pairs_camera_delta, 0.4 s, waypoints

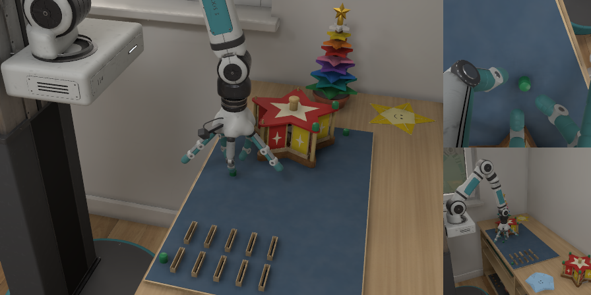R 29 31 1308, 0 84 54, 16 -53 83, 44, tips 0 -29 147, 113 -37 129, 18 24 147, -18 24 147, -113 -37 129. Base. Camera 1561, 0 -84 -54

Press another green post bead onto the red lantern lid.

position x=-1 y=-6 z=+11 rotation rx=+0.2 ry=-0.4 rz=-0.2 grip=-15 thumb thumb_x=+0 thumb_y=+9 thumb_z=-1 index index_x=-1 index_y=+1 index_z=+1 middle middle_x=-6 middle_y=-7 middle_z=-1 ring ring_x=+5 ring_y=-7 ring_z=-1 little little_x=+0 little_y=+0 little_z=+1 | base forward=+0 left=+0 turn_left=+0.0
